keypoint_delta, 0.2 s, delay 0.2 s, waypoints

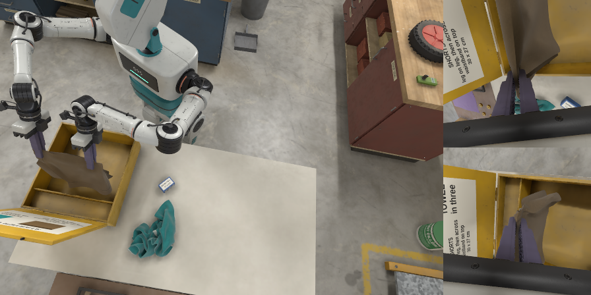R -589 1026 410, -9 88 -46, 18 47 86, 7. L -392 1024 371, -10 88 -46, 18 47 86, 8. Base. Camera 1330, 10 90 41, 99 -11 0

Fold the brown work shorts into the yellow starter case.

R495532482503486483499486473 L497533493501486472505486482 B500500500
